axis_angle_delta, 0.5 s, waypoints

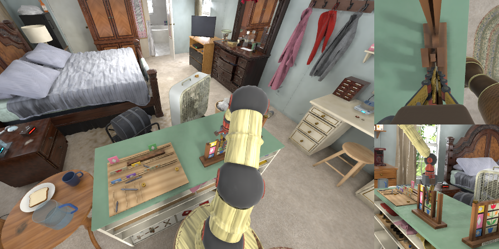R 376 -466 125, 1 0 -100, -96 26 -1, 3. Base. Camera 40 133 950, 56 -45 -69, -63 -78 0

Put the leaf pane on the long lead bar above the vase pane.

position: 0.0 0.0 0.0; gripper: 2.2
base: 0.0 0.0 0.0
